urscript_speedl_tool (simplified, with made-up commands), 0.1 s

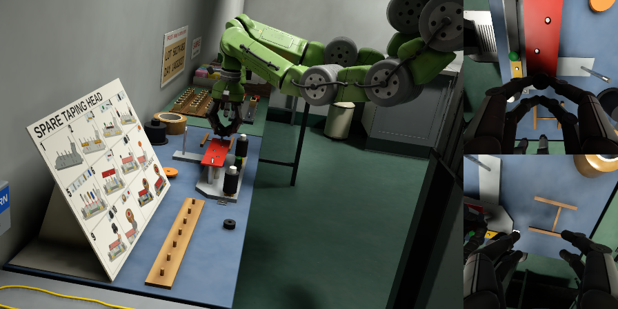R 45 395 1447, 0 100 0, -14 0 99, 65, tips 18 -40 146, 18 41 146, -18 40 147, -18 -40 146. L 29 421 1316, 0 100 1, -99 0 12, 20, tips 18 18 146, 18 -18 146, -18 -7 146, -18 3 146. Base. Camera 525, 5 35 93, 99 -13 0

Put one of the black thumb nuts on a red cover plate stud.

right: speedl(in_tool([0.000, 0.000, 0.000, 0.00, 0.00, 0.00]), a=5)
right: rq_move(123)
right: set_thumb([0.000, 0.000, 0.000])
right: set_index([0.000, 0.000, 0.000])
right: set_middle([0.000, 0.000, 0.000])
right: set_ring([0.000, 0.000, 0.000])
left: speedl(in_tool([0.000, -0.004, 0.012, 0.01, -0.09, 0.00]), a=5)
left: rq_move(245)
left: set_thumb([0.000, 0.010, 0.010])
left: set_index([0.000, -0.015, 0.010])
left: set_middle([0.000, -0.015, 0.010])
left: set_ring([0.000, 0.017, 0.015])
set_base([0.000, 0.000, 0.00])
